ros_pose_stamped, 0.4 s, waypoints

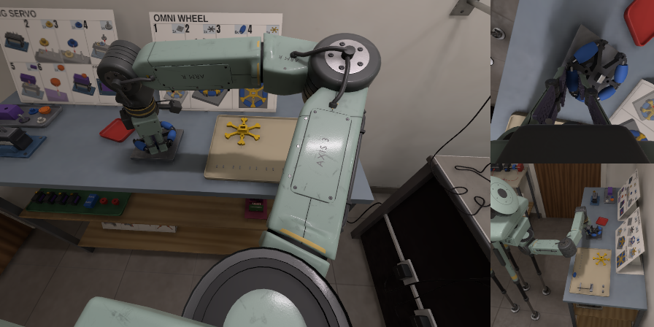R 576 347 60, 15 18 -97, 78 58 22, 20. Base. Camera 229 16 488, 60 13 -79, 21 -98 0
pose: {position: {x: 0.5757, y: 0.3474, z: 0.0605}, orientation: {x: 0.442, y: 0.889, z: 0.113, w: 0.027}}
gripper: {position: 0.0204}
base: {forward: 0.0000, left: 0.0000, turn_left: 0.000}

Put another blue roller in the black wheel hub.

pose: {position: {x: 0.5753, y: 0.3474, z: 0.0561}, orientation: {x: 0.440, y: 0.891, z: 0.105, w: 0.045}}
gripper: {position: 0.0124}
base: {forward: 0.0000, left: 0.0001, turn_left: 0.000}
